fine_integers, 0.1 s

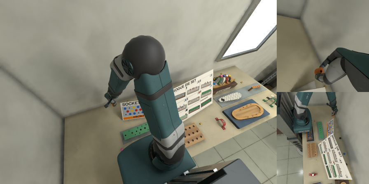R 472 142 943, -12 -12 -98, 90 40 -16, 8, tips 15 29 124, 16 60 125, 7 45 63. Base. Head -23 52. Camera 10 144 1621, 57 -24 -79, -38 -92 0
47162,14226,94327,-16834,-25950,2644,824,1541,2920,12402,1594,6019,12529,664,4469,6255,0,0,0,-3949,9067

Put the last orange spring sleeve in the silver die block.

46946,17130,92962,-16127,-26452,2612,0,1618,3860,12169,1723,5130,12245,663,4470,6245,26,0,3,-3927,9081
